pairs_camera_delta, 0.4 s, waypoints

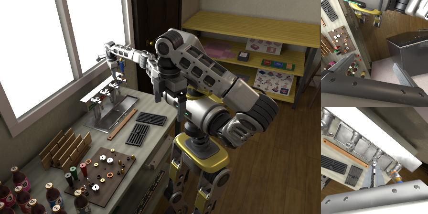R -312 -207 1735, 2 80 59, -39 -54 75, 7. L 26 2 809, 1 81 59, 57 48 -67, 110. Base. Camera 1124, -1 -81 -59

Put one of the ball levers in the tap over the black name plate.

R: position x=+1 y=+8 z=+6 grip=-6 | L: position x=+0 y=+0 z=+0 | base forward=+0 left=+0 turn_left=+0.0
